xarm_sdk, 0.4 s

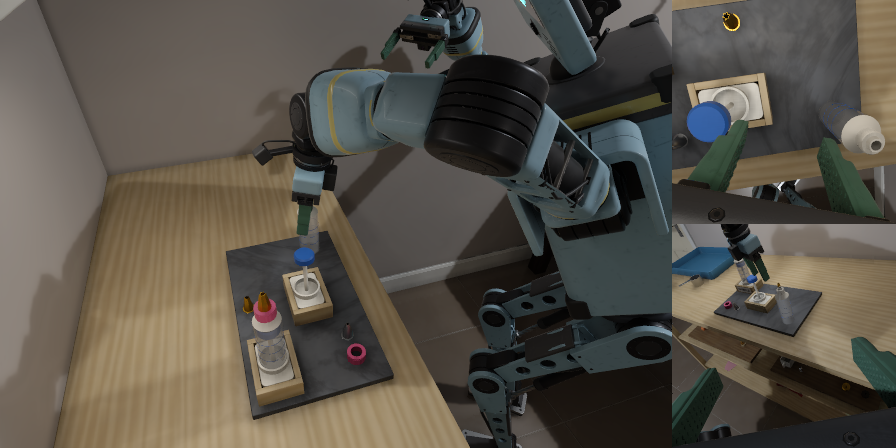R 472 -157 328, 19 88 -44, 97 -22 -1, 110. L 515 325 174, 14 3 -99, 33 -94 2, 60. Camera 211 879 662, 31 -71 -63, -92 -39 -1
right.set_servo_cartesian([472.2, -157.5, 328.2, -178.3, -64.0, 75.7])
right.set_gripper_position(850)
left.set_servo_cartesian([515.1, 324.8, 173.6, 179.0, -8.5, 19.4])
left.set_gripper_position(464)

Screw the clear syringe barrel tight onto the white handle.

right.set_servo_cartesian([472.2, -157.4, 328.5, -178.3, -64.0, 75.7])
left.set_servo_cartesian([547.8, 253.5, 176.5, 179.6, -1.5, 43.8])
left.set_gripper_position(487)
